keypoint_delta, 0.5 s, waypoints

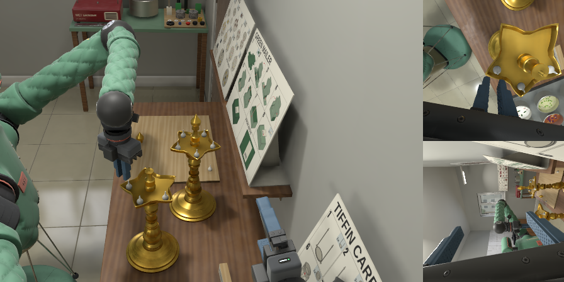R 122 552 499, -20 -7 98, 14 98 10, 110. L -200 757 856, 2 100 1, 84 -1 -54, 14. Camera 1087, 3 59 80, 100 -5 0

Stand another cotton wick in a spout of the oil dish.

R501500499499501501499502500 L481537606504500507511499515
